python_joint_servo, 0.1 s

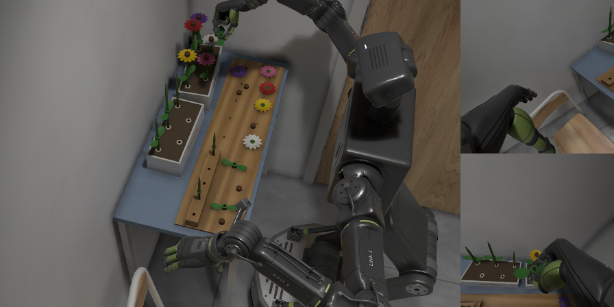R joints 76 61 -41 105 72 -88 62, 518 -293 1132, 13 40 -91, 95 -32 -1, 5, tips 16 32 124, 16 60 125, 7 45 66, -10 42 58, -22 41 53. L joints 54 104 -38 116 93 -66 19, 381 447 1071, 0 0 -100, -100 0 0, 96, tips 15 12 123, 21 -106 124, 4 -106 125, -13 -107 122, -28 -104 102. Torso joints 396. Base. Camera 221 992 2254, 11 -60 -80, -97 -25 5
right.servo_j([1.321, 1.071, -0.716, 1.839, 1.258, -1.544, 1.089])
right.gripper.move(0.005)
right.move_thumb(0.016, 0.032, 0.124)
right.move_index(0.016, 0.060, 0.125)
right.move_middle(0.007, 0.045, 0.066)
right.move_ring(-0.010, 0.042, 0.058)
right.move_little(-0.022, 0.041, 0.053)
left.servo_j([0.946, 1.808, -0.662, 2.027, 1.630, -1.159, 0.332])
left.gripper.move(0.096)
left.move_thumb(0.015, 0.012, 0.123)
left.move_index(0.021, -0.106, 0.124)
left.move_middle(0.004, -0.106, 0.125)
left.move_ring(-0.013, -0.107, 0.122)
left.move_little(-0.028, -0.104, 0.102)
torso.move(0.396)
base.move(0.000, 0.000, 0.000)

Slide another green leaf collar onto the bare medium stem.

right.servo_j([1.474, 0.900, -0.780, 1.755, 1.112, -1.707, 1.263])
right.gripper.move(0.000)
right.move_thumb(0.016, 0.039, 0.122)
right.move_index(0.017, 0.053, 0.123)
right.move_ring(-0.010, 0.043, 0.057)
right.move_little(-0.021, 0.041, 0.053)
left.servo_j([0.947, 1.809, -0.663, 2.026, 1.631, -1.158, 0.331])
